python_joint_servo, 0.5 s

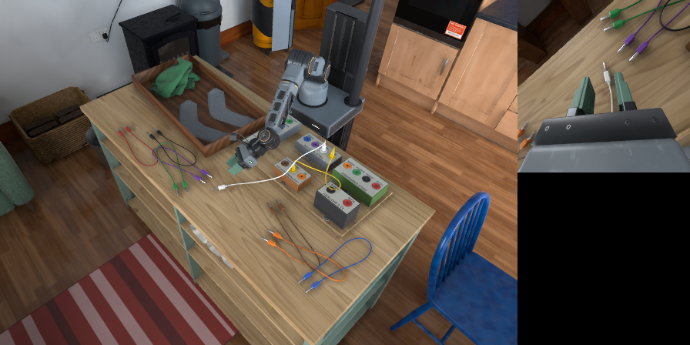R joints -18 49 76 -74 38 -71, 720 103 107, 71 -38 -59, -54 -84 -10, 34. Torso joints 478. Base. Camera 1367 851 1171, -49 -46 -74, -69 72 1
arm.servo_j([-0.321, 0.850, 1.331, -1.288, 0.657, -1.233])
arm.gripper.move(0.034)
torso.move(0.478)
base.move(0.000, 0.000, 0.000)

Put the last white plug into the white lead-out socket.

arm.servo_j([-0.287, 1.001, 1.214, -1.549, 0.625, -1.167])
